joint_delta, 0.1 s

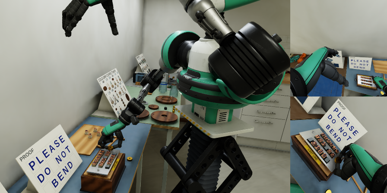R joints 12 50 -54 128 0 -75 76, 357 -146 91, 3 4 -100, 99 -15 2, 9, tips 17 29 107, 18 63 108, 6 45 63, -10 43 56, -22 42 51. L joints 103 43 -56 105 83 -95 68, 453 84 596, 0 -35 -94, -100 0 0, 96, tips 15 12 123, 21 -106 124, 4 -106 125, -13 -107 122, -28 -104 102. Torso joints 346. Base. Camera 524 677 611, -34 -89 -31, -94 34 6

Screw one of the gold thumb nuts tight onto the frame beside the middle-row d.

R498497498495496503501491t500505498i501493497m500500500r500500500l500500500 B500500500
